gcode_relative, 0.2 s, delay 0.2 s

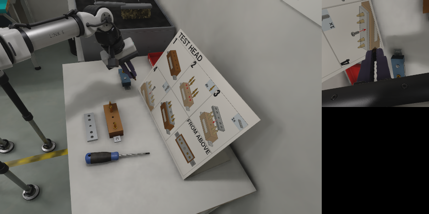R 748 -35 131, 42 6 -90, -87 -27 -42, 6. Camera 764 -582 617, 13 63 -77, 99 -5 13

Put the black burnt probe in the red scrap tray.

G91 G1 X25.4 Y46.7 Z0.2 A1.2 B-2.7 C0.3 S0.4
